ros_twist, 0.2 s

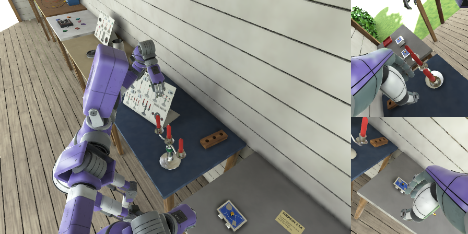R 380 -421 333, 1 -1 -100, 82 57 0, 35, tips 14 22 124, 24 72 125, 6 72 125, -10 40 66. L 320 210 384, 1 1 -100, -41 91 0, 35, tips 15 -22 124, 24 -71 125, 6 -72 125, -10 -40 66. Base. Camera 352 -650 1035, 6 72 -70, 100 -9 -1

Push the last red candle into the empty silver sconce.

finished: true
